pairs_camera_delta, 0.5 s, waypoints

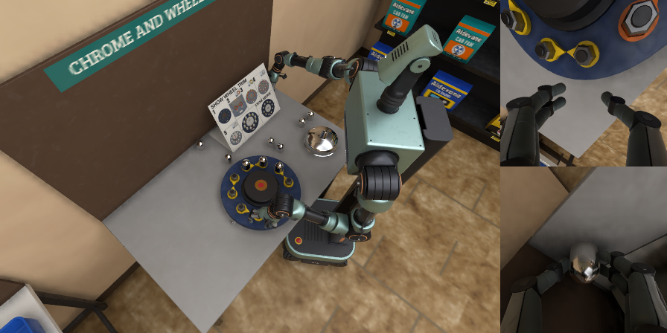R 102 -484 1738, -34 53 78, 19 85 -49, 37, tips 0 -27 145, 12 27 146, -12 26 146. L 41 244 1217, -35 44 83, 87 48 11, 52, tips 0 35 146, 12 -34 146, -12 -34 146. Base. Camera 1292, 0 -50 -87

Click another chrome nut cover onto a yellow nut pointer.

R: position x=+1 y=-18 z=-19 rotation rx=-5.2 ry=+7.6 rz=+11.9 grip=-16 thumb thumb_x=+0 thumb_y=+24 thumb_z=-8 index index_x=+0 index_y=-21 index_z=-6 middle middle_x=+0 middle_y=-20 middle_z=-6 | L: position x=+0 y=+0 z=+0 grip=+1 thumb thumb_x=+0 thumb_y=-1 thumb_z=+0 index index_x=+0 index_y=+0 index_z=+0 middle middle_x=+0 middle_y=+0 middle_z=+0 | base forward=+0 left=+0 turn_left=+0.0
